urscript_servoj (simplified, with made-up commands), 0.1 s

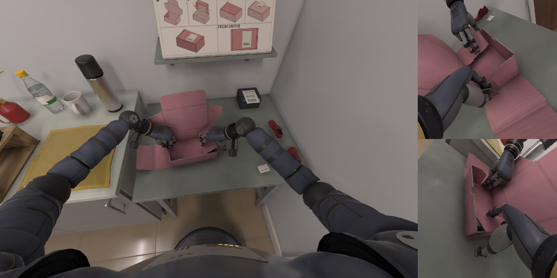R joints 29 22 -40 92 51 -63 -35, 524 -49 56, 13 1 -99, 35 93 6, 93, tips 15 -6 124, 24 99 125, 6 105 125, -10 40 67, -21 39 60. L joints 42 35 -50 74 85 -66 -67, 544 170 40, 4 0 -100, -9 100 -1, 0, tips 13 -37 124, 23 -49 125, 7 -51 124, -10 -43 55, -22 -42 51. Torso joints 770. Base. Head -3 54. Camera 118 -5 672, 59 -3 -81, -5 -100 0
right: servoj([0.4982, 0.3834, -0.7052, 1.6053, 0.8913, -1.0992, -0.6165])
right: rq_move(8)
right: set_thumb([0.015, -0.006, 0.124])
right: set_index([0.024, 0.099, 0.125])
right: set_middle([0.006, 0.105, 0.125])
right: set_ring([-0.010, 0.040, 0.067])
right: set_little([-0.021, 0.039, 0.060])
left: servoj([0.7246, 0.6100, -0.8799, 1.2931, 1.4867, -1.1541, -1.1735])
left: rq_move(255)
left: set_thumb([0.013, -0.037, 0.124])
left: set_index([0.023, -0.049, 0.125])
left: set_middle([0.007, -0.051, 0.124])
left: set_ring([-0.010, -0.043, 0.055])
left: set_little([-0.022, -0.042, 0.051])
set_torso([0.770])
set_base([0.000, 0.000, 0.0000])
set_head([-0.0525, 0.9427])

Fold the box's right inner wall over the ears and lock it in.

right: servoj([0.4803, 0.3751, -0.7034, 1.6235, 0.8168, -1.0978, -0.5341])
right: rq_move(0)
right: set_thumb([0.015, -0.009, 0.124])
right: set_index([0.024, 0.103, 0.126])
right: set_middle([0.005, 0.109, 0.125])
left: servoj([0.7296, 0.5858, -0.8844, 1.2244, 1.4991, -1.1662, -1.2033])
left: set_thumb([0.017, -0.056, 0.117])
left: set_index([0.021, -0.041, 0.122])
left: set_middle([0.005, -0.044, 0.120])
left: set_ring([-0.011, -0.042, 0.056])
set_torso([0.769])
set_base([0.000, 0.000, 0.0004])
set_head([-0.0544, 0.9434])
